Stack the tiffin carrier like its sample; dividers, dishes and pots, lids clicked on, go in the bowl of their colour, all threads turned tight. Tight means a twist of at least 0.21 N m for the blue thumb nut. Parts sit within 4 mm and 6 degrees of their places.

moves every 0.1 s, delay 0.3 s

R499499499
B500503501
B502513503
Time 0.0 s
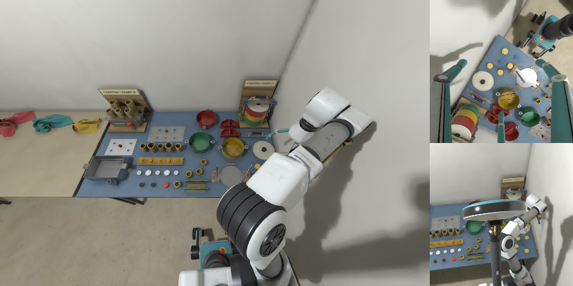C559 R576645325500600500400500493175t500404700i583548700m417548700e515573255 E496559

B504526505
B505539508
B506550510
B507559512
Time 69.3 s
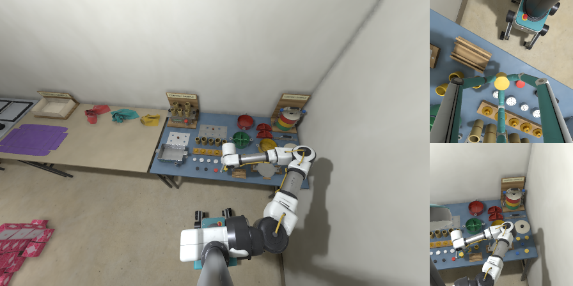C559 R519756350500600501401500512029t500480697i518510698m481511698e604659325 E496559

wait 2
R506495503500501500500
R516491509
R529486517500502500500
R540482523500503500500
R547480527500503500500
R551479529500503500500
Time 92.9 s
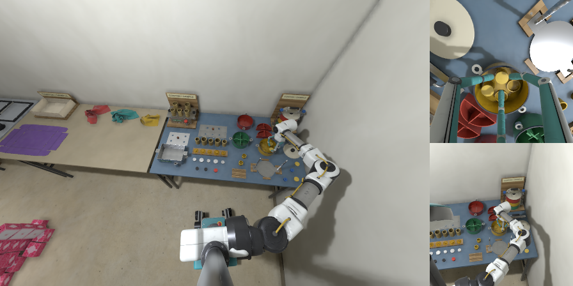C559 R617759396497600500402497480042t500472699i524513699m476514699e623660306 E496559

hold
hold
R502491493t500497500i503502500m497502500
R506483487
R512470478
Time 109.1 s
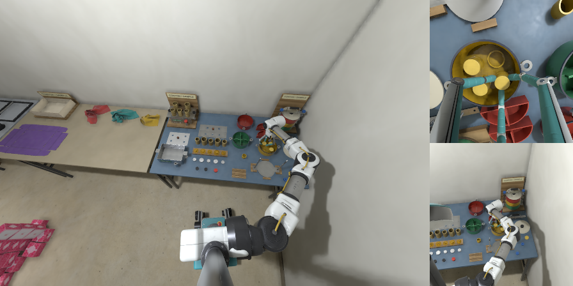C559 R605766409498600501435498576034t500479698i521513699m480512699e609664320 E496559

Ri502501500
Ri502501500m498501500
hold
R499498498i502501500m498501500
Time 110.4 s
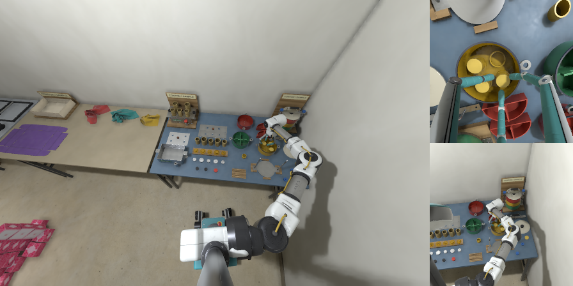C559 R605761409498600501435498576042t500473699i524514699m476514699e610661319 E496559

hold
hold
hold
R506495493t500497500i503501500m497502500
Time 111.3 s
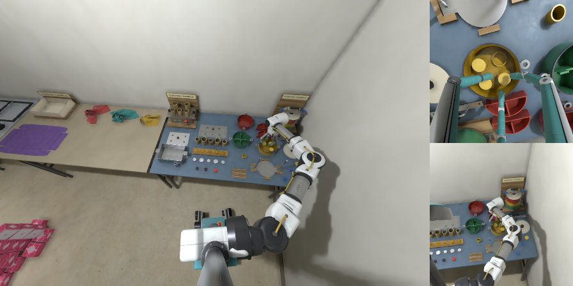C559 R608757407498600501435498576048t500469700i527515699m473515699e615659315 E496559

R554489459500500498500
R554493459
R553498459499500498500
R553502459
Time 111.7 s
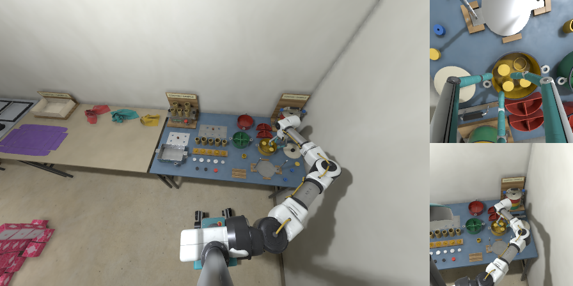C559 R625752395499600501435499576049t500469700i527515699m473515699e626656302 E496559

R553509460
R552516460500500498500
R549522463
R544524466
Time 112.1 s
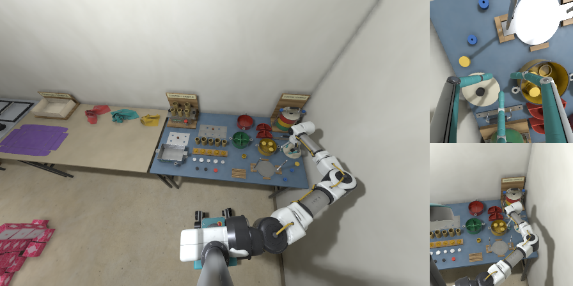C559 R643752382501600500435500576049t500469700i527515699m473515699e633657290 E496559

R534521473
R524515480500500499500
R513508488
hold
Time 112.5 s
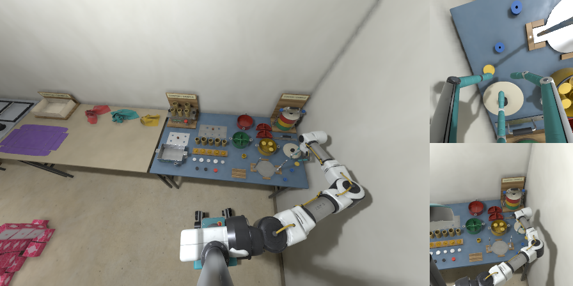C559 R660760370502600500435501576049t500469700i527515699m473515699e636660283 E496559

hold
hold
hold
hold
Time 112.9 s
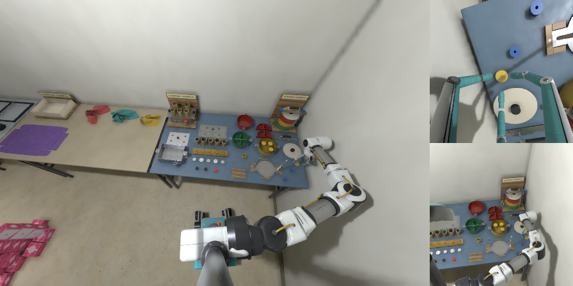C559 R665763366503600500435502576049t500469700i527515699m473515699e636660281 E496559

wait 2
R498504499
R498511499
R497518499499500499500
R498521499e493504515
R498519499e494506516
R499515498e495505512
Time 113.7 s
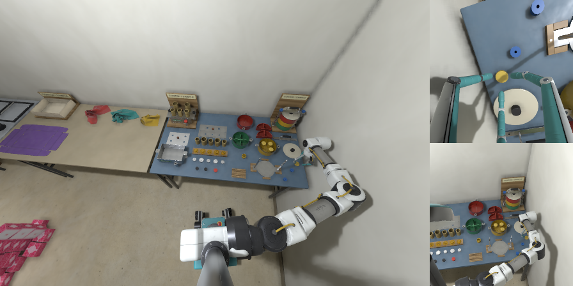C559 R665766366503600500435502576049t500469700i527515699m473515699e636661283 E496559

R498508498
hold
hold
hold
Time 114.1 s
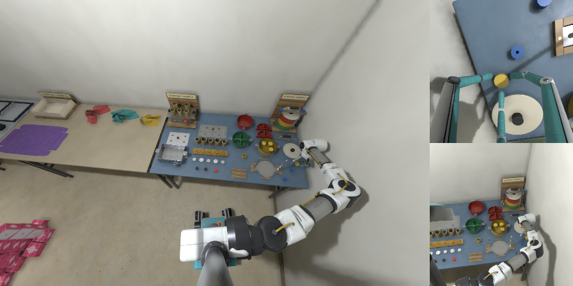C559 R665772366504600499435503576049t500469700i527515699m473515699e635662285 E496559

Rt500505500i496498500m504498500
hold
Rt500505500m504498500
Rt500505500i496498500m504498500
Rt500505500m504498500
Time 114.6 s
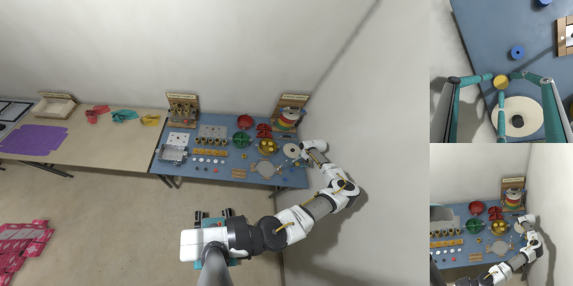C559 R665773366504600499435503576044t500472700i525514699m475514699e635662285 E496559

Rt500505500i496498500m504498500
Rt500501500i496498500m500499500
Rt500507498i492495498m508495498
Rt500520493i476486491m525486490
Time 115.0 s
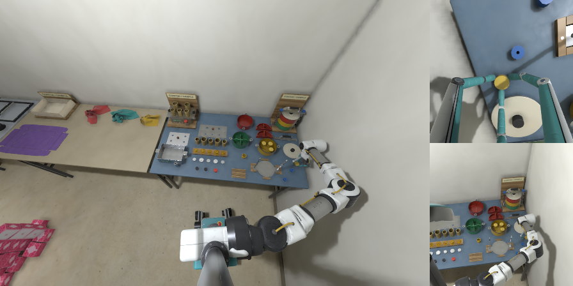C559 R665773366504600499435503576034t500478700i521512699m480512700e635662285 E496559

Rt500525490i471483487m531482486
R497494499t500523491m530483487
R495486499t500522492i471482487
R484479501t500521493
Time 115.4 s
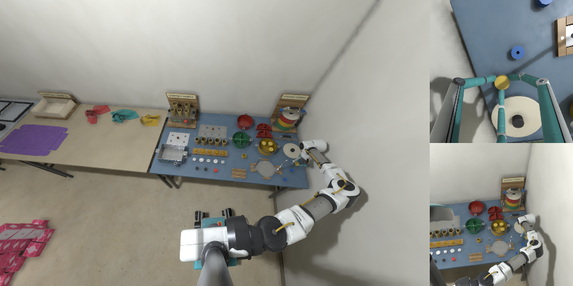C559 R665773366504600499435503576029t500481698i519512699m481511699e635662285 E496559

R467476504
R451476506
R440476508
R436477509
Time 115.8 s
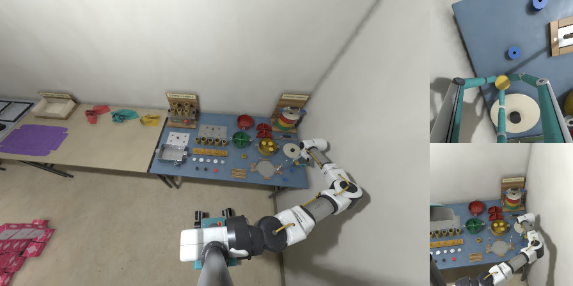C559 R661768367504600500435503576029t500482698i519512699m482512699e636660283 E496559

R434480509
R433483510e495495514
R431487510
R431491510
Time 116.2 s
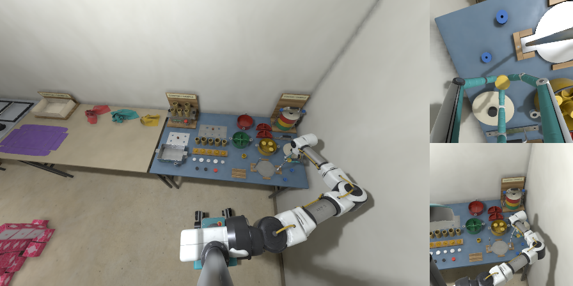C559 R640761370504600500435503576029t500482698i520512699m482512699e636659282 E496559

R431495509t500520493i470482486
R431497509
R431498510e485499530
R431498510e483498531
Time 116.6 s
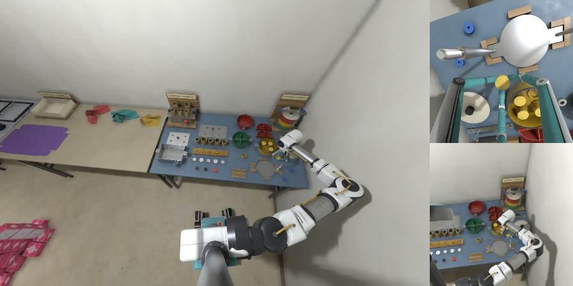C559 R617758374504600499435503576029t500482698i519512699m482512699e634658288 E496559

R431498510e480498534
R431498509
R431499509
R433499509
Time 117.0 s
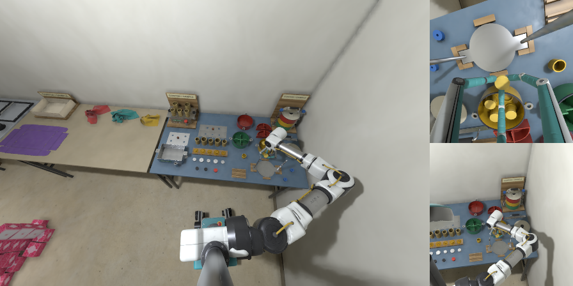C559 R594757377504600499435503576029t500481698i519512699m481511699e629658298 E496559

R435498509e471501536
R443498508
R455498506500500501500
R471498503
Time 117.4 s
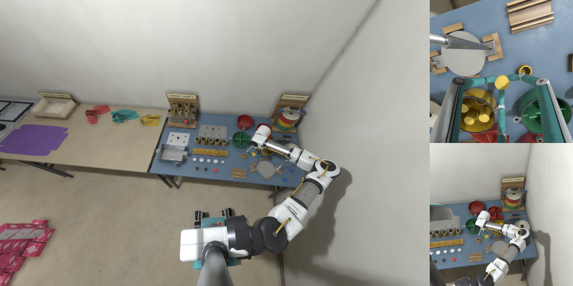C559 R571758381504600499435503576029t500481698i519512699m481511699e620658310 E496559

hold
R495499499
hold
Rt500520494m530484487
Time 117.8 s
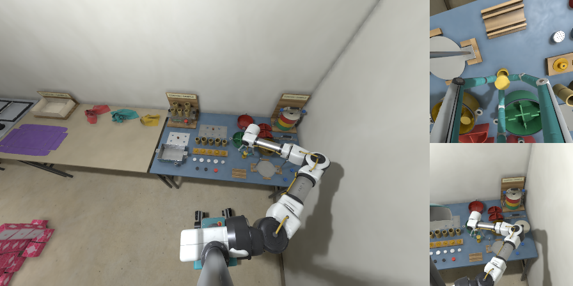C559 R559757382504600499435503576029t500481698i519512699m481511699e615658316 E496559

hold
hold
hold
hold
R500498499
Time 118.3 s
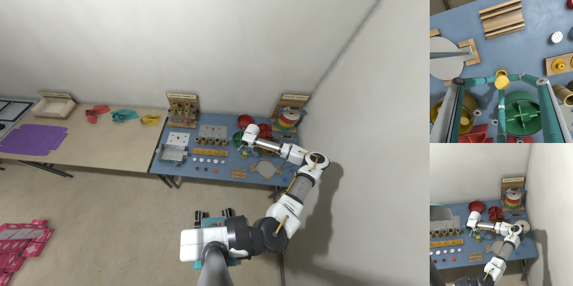C559 R559757382503600499435503576029t500481698i519511699m481511699e615658316 E496559

R500498499500500499500
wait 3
R499499499
hold
hold
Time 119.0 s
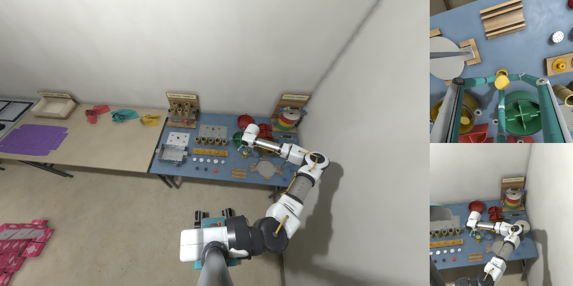C559 R559757382504600499435503576029t500481698i519511699m482511699e614658316 E496559

hold
R500508498
R500517498501500500500
R500524497
R500523498
R500517498
R500512498i469484486
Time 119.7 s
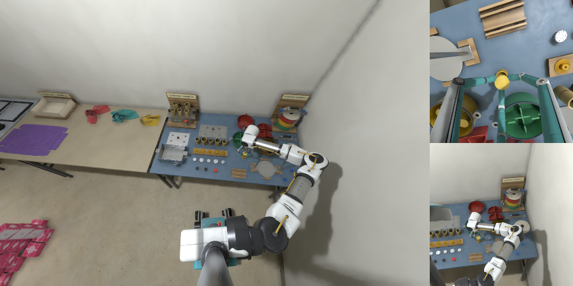C559 R560762382504600499435503576029t500481698i519511699m482511699e614660316 E496559

R499510498
R499511499
R499512499t500522493i468482486m533484486
R499515499t500526491i465480484m537482484
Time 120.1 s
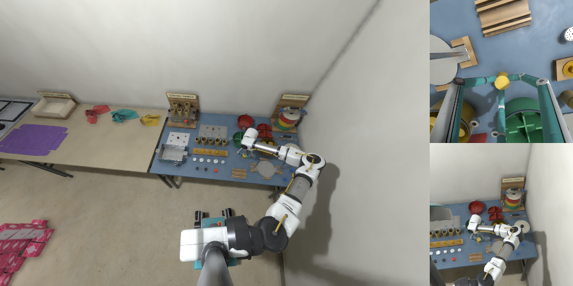C559 R560767382504600500435503576029t500481698i519512698m481511699e614663317 E496559

R499515498t500532487i462478482m539478481e499504500
R500515498t500533486i460477481m540477480e499504500
Ri461478481e498503502
R500513498499501500500t500533487
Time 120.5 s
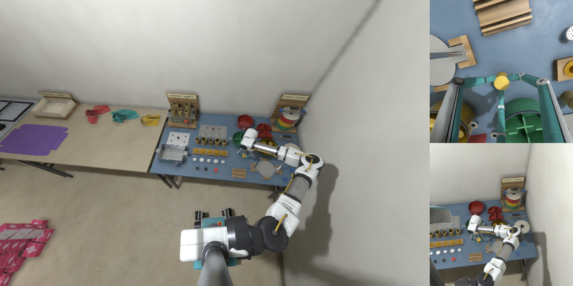C558 R560768384504600501435502576029t500480698i519510698m481510698e614664319 E496559

hold
hold
R500504497
R500494497
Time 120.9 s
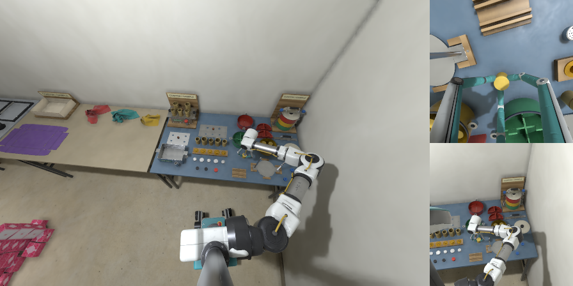C558 R560768384504600501436502576029t500480697i519510697m481509698e614663319 E496559

R500482498
R499470498500500500500
R498464498
R498468497
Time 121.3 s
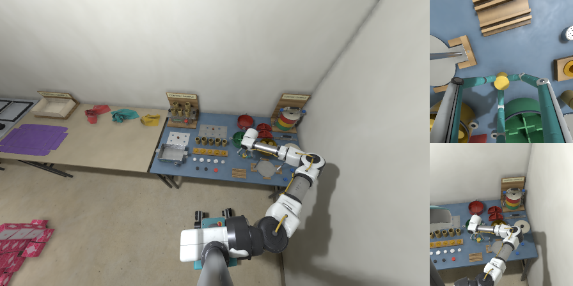C559 R560767382504600500436503577029t500480697i518511698m481510698e614662317 E496559

R499479498
hold
hold
hold
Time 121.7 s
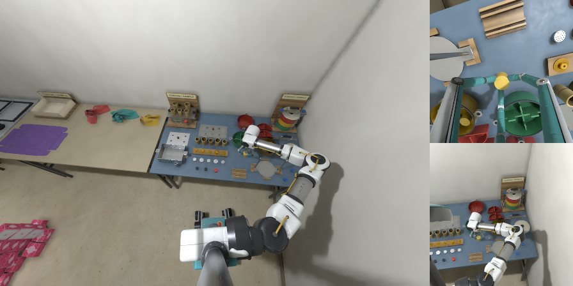C559 R560756382504600501436502576029t500480697i518511698m481510698e616658315 E496559

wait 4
R506493502500502500500t500532488i461476481m541478480
R514485504500505500500
R526474508500509500500e508489492
R536469510500513500500i459476480m540477480e511486488
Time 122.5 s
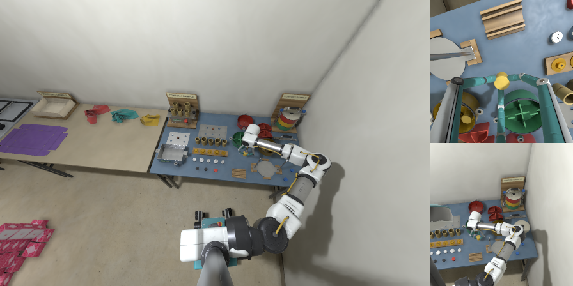C559 R560756382504600500436502577029t500480697i518511698m481510698e616658315 E496559

R546470514500516500500
R553477516500519500500
R558489518500520500500
R558499519500520500500
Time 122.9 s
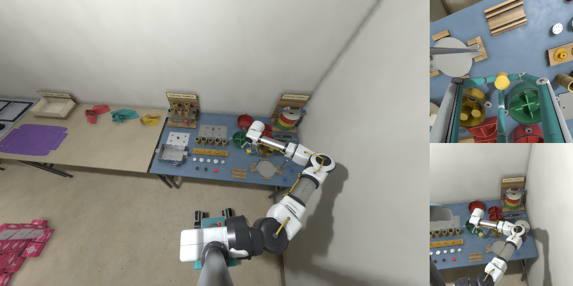C559 R569748385503600500445502583029t500481697i519511698m482511698e619654311 E496559

R556510517500519499500
R550516515500518499500e498507503
R539517511500514499500i459477479m539476480e497505503
R527513508500510500500
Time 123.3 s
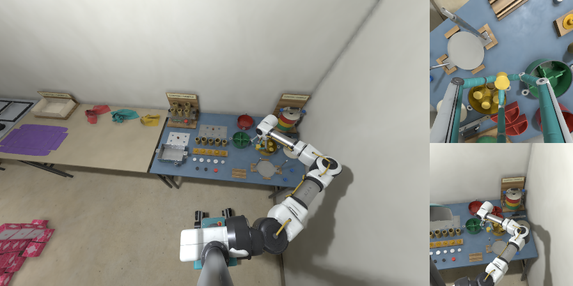C559 R589745392503600499465502594029t500481697i519511698m482511698e621655309 E496559

R514507504
hold
R500499500501500499500
R499498499501500499500
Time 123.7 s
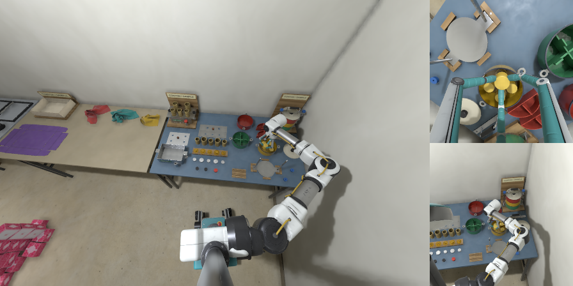C559 R602750396502600498481503598029t500481697i519511698m481510698e620656309 E496559

hold
hold
hold
hold
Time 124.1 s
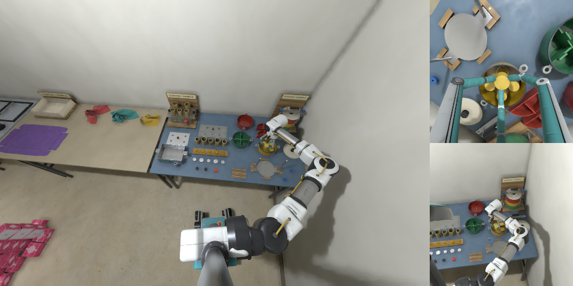C559 R603751396503600498482502598029t500481697i519511698m481510698e620656309 E496559

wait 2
R499508498
R499518498
R499528498
R499530499
R499525499
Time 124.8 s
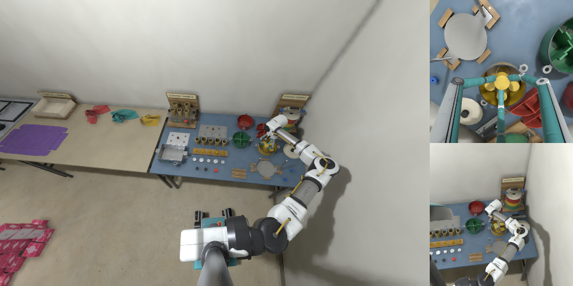C559 R603752396503600498482502598029t500481697i519511698m481510698e620657310 E496559

R498518498
R499511499
R499507498
R499504499
